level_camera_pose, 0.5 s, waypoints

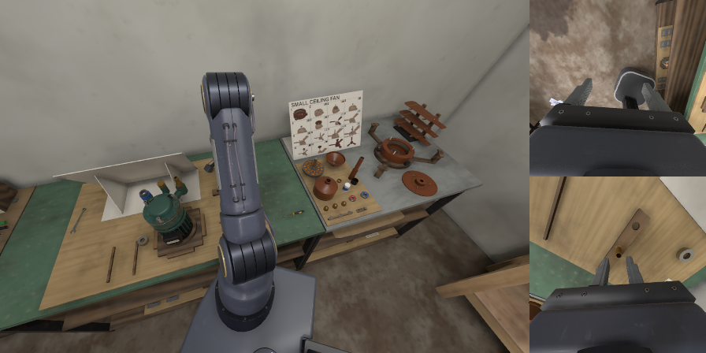R -154 692 537, 0 100 0, -84 0 55, 30. L -545 468 -356, 1 100 1, -3 -1 100, 92. Base. Head -76 52. Camera 793, 0 78 62, 100 0 0
R462673384500600500416500555030 L364617161501600501497499600092 B500500500 E500500

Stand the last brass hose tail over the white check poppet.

R461683384500600500416500555030
